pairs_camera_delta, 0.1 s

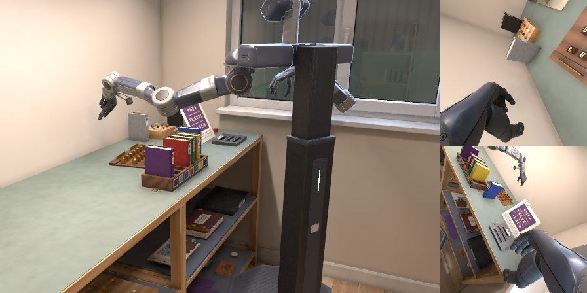R 314 -274 2154, -10 92 39, -99 -5 -14, 42, tips 15 18 124, 21 75 125, 4 75 125, -12 76 122, -28 78 109. L -550 -143 1935, -57 77 30, -15 27 -95, 26, tips 15 -18 124, 15 -75 126, 6 -44 74, -10 -40 66, -22 -39 60. Base. Camera 590, 2 -96 -28

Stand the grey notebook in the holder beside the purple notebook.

R: position x=+0 y=+0 z=+0 grip=+1 thumb thumb_x=+0 thumb_y=+0 thumb_z=+0 index index_x=+0 index_y=+0 index_z=+0 middle middle_x=+0 middle_y=+0 middle_z=+0 ring ring_x=+0 ring_y=+0 ring_z=+0 little little_x=+0 little_y=+0 little_z=+0 | L: position x=+0 y=+0 z=+0 rotation rx=+0.0 ry=+0.0 rz=+0.0 grip=+1 thumb thumb_x=+0 thumb_y=+1 thumb_z=+0 index index_x=+0 index_y=+0 index_z=+0 middle middle_x=+0 middle_y=+0 middle_z=+0 ring ring_x=+0 ring_y=+0 ring_z=+0 little little_x=+0 little_y=+0 little_z=+0 | base forward=+3 left=-6 turn_left=-6.3
